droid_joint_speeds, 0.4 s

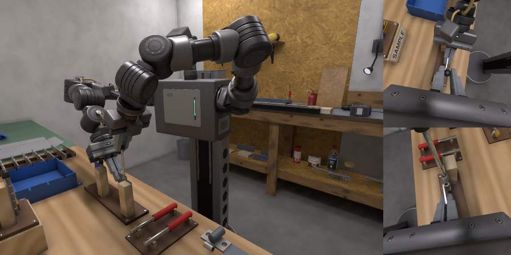R joints 100 13 -97 91 -47 9 -86, 562 70 93, 10 59 -80, 99 -17 0, 2. L joints 126 26 -124 87 -39 50 71, 575 120 209, -9 -52 -85, -99 16 0, 14. Torso joints 643. Base. Camera 946 622 406, -79 -55 -25, -56 82 -3

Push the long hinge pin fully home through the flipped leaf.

[0.00, -0.06, 0.00, -0.06, 0.00, 0.00, 0.00, 1.00, -0.01, 0.00, 0.00, 0.00, 0.00, -0.01, -0.01, 0.92, 0.000, 0.000, 0.000, 0.000]
